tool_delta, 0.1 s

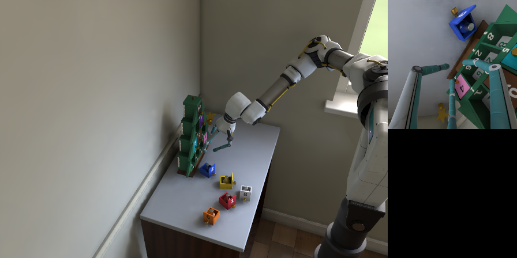R 67 1079 1152, -35 93 13, -87 -37 34, 47, tips 0 -15 200, 32 18 200, -33 18 200. Base. Camera 1912, -1 64 77, 100 1 0

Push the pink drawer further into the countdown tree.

R501496497500500499501t500500500i500500500m500501499 B500500500
